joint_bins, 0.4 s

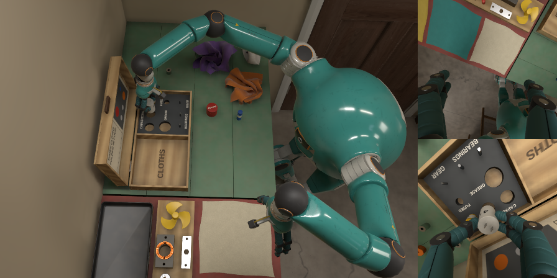R joints 129 68 -91 67 105 -90 -14, 640 -311 863, 0 -1 -100, 77 64 -1, 26, tips 0 -22 145, 12 21 146, -12 22 146. L joints 165 86 -94 94 -57 115 -44, 445 298 1095, 0 0 -100, 0 -100 0, 126, tips 0 75 145, 12 -74 147, -12 -74 147. Torso joints 309. Base. Camera 722 465 2126, -17 -40 -90, -95 32 4

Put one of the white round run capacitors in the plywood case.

124 126 128 126 127 131 127 23 128 128 128 128 128 128 128 128 128 128 128 128 128 128 128 128 255 128 128 128 128 128 128 128 128 128 128 128 128 128
